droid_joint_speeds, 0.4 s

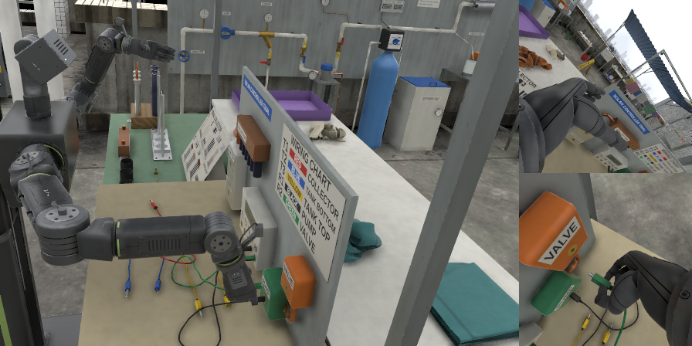R joints 108 75 -108 74 -86 69 -86, 553 -517 185, 36 59 -72, 14 -80 -58, 3, tips 15 28 90, 15 48 91, 6 38 53, -8 36 47, -18 35 43. L joints 17 76 43 126 95 -64 112, 396 304 531, 48 -88 0, -87 -47 16, 81, tips 13 10 103, 18 -89 104, 3 -89 105, -11 -90 102, -24 -88 86. Torso joints 674. Base. Camera 317 -1246 879, 26 85 -46, 96 -25 10

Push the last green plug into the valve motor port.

[-0.09, -0.22, 0.02, -0.37, 0.12, -0.01, -0.15, 1.00, 0.000, 0.000, 0.000, 0.000, 0.000, 0.000, 0.000, 0.000, 0.000, 0.000, 0.000, 0.000, 0.000, 0.000, 0.000, 0.00, 0.00, 0.00, 0.00, 0.00, 0.00, 0.00, 0.00, 0.000, 0.000, 0.000, 0.000, 0.000, 0.000, 0.000, 0.000, 0.000, 0.000, 0.000, 0.000, 0.000, 0.000, 0.000, 0.000, 0.000, 0.000, 0.000]
